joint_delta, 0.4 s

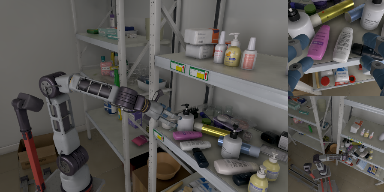R joints 99 -9 106 55 52 19, 406 -509 197, 56 -65 -51, -77 -64 -2, 71, tips 18 -44 146, 18 44 146, -18 44 147, -18 -43 147. Torso joints 222. Base. Camera -398 -612 627, 89 26 -38, 28 -96 0

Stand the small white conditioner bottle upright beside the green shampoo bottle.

R423601406328502692498t500501500i500499500m500498500r500501500 B500500500
